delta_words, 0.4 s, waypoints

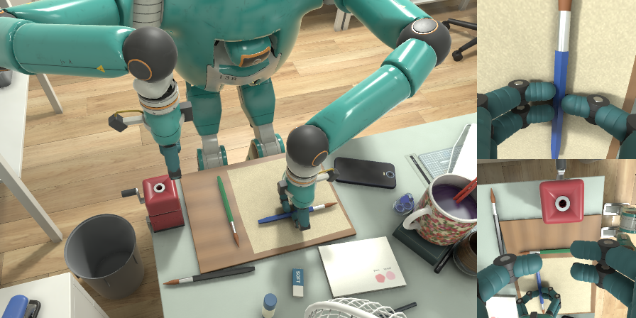R -118 565 432, 0 100 0, -25 0 97, 24, tips 0 -21 130, 12 20 130, -12 20 130. L 121 754 432, 1 100 1, 26 0 -97, 5, tips 0 13 129, 12 -9 130, -12 -9 130. Base. Camera 767, 0 79 61, 100 0 0

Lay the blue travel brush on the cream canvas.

R right 0 close 1t500500500i500501500m500501500 L down 2 tipaway 0 close 1t500500500m500500500 B500500500
